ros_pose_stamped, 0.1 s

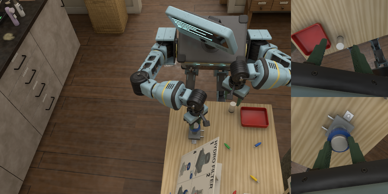R 540 -59 99, 1 0 -100, 73 -68 1, 35. L 435 110 176, -1 1 -100, -57 -82 -1, 52. Base. Camera 1196 -64 1235, -57 -19 -80, -16 98 -12
right_pose: {position: {x: 0.5397, y: -0.0587, z: 0.0992}, orientation: {x: 0.916, y: 0.400, z: 0.003, w: 0.003}}
right_gripper: {position: 0.0354}
left_pose: {position: {x: 0.4354, y: 0.1098, z: 0.1762}, orientation: {x: -0.955, y: 0.297, z: 0.005, w: 0.005}}
left_gripper: {position: 0.0521}
base: {forward: 0.0000, left: 0.0000, turn_left: 0.000}

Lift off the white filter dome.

right_pose: {position: {x: 0.5398, y: -0.0588, z: 0.0993}, orientation: {x: 0.917, y: 0.400, z: 0.003, w: 0.003}}
right_gripper: {position: 0.0004}
left_pose: {position: {x: 0.4353, y: 0.1099, z: 0.1763}, orientation: {x: -0.955, y: 0.297, z: 0.005, w: 0.005}}
base: {forward: 0.0001, left: 0.0000, turn_left: 0.000}
